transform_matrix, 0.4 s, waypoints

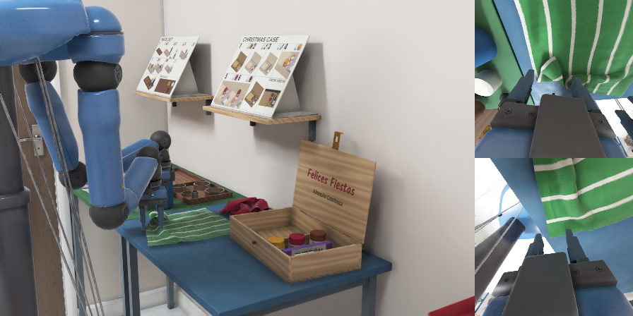R 329 -7 66, 0 0 -100, 91 -41 0, 46. L 470 159 78, 0 0 -100, -44 -90 0, 76. Base. Camera -522 -1534 662, 61 77 -21, 78 -62 -1
right matrix: 0.415 0.910 0.000 0.329 0.910 -0.415 0.003 -0.007 0.002 -0.001 -1.000 0.066; gripper: 0.046
left matrix: 0.899 -0.438 -0.005 0.470 -0.438 -0.899 0.001 0.159 -0.004 0.002 -1.000 0.078; gripper: 0.076
base: 0.000 0.000 0.000

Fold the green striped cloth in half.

right matrix: 0.462 0.887 0.000 0.333 0.887 -0.462 0.002 -0.005 0.002 -0.001 -1.000 0.015
left matrix: 0.850 -0.528 -0.005 0.474 -0.528 -0.850 0.001 0.157 -0.005 0.002 -1.000 0.032
